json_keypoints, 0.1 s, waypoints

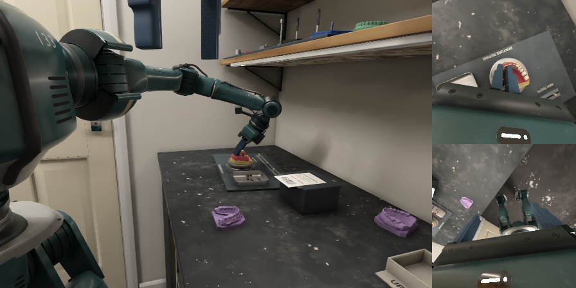R 350 46 374, 0 0 -100, 0 -100 0, 110. L 213 665 80, -57 5 -82, 9 100 0, 7. Base. Camera 482 -192 340, -37 90 -25, 92 38 1
{"right": {"points": [349.5, 45.4, 493.9, 349.7, 110.5, 373.9, 349.7, -19.5, 373.8]}, "left": {"points": [280.7, 659.4, 178.4, 213.7, 678.8, 79.8, 211.3, 651.8, 79.8]}, "base": [0.0, 0.0, 0.000]}

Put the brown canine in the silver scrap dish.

{"right": {"points": [349.8, 45.4, 493.4, 350.0, 110.5, 373.5, 350.0, -19.5, 373.4]}, "left": {"points": [281.8, 658.3, 178.2, 213.9, 677.3, 80.3, 211.5, 653.0, 80.3]}, "base": [0.4, -0.1, -0.001]}
